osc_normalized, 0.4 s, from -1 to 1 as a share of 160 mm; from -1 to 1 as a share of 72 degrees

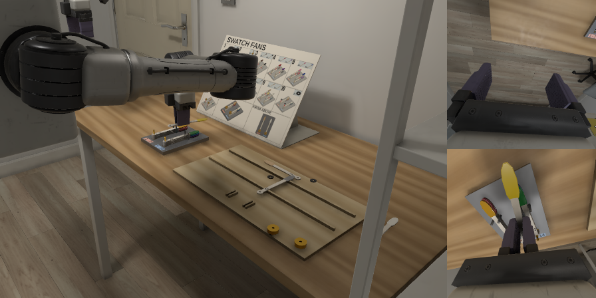R 475 83 74, 0 0 -100, -19 -98 0, 9. L 332 443 304, 0 0 -100, 0 -100 0, 94. Base. Camera -146 -890 538, 56 70 -44, 78 -63 0

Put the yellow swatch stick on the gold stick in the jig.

[-0.166, 0.268, -0.002, -0.003, 0.000, 0.149, 1.00, 0.000, 0.000, 0.000, 0.000, 0.000, 0.000, -1.00, 0.000, 0.000, 0.000]
